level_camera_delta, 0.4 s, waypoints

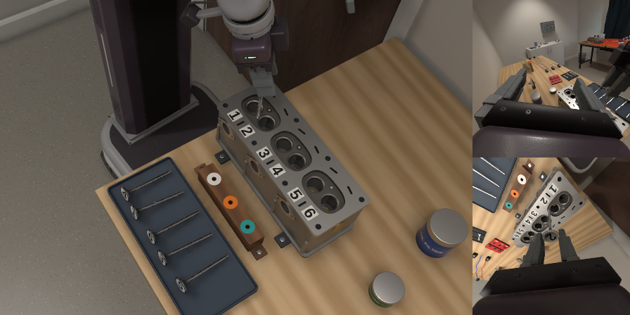R 93 677 526, 28 96 -3, 9 0 100, 31. L 261 573 613, 8 7 -99, -95 32 -5, 94. Camera 927, 6 87 49, 100 -7 0

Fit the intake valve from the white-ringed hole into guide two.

R520554514500500500469 L500500500
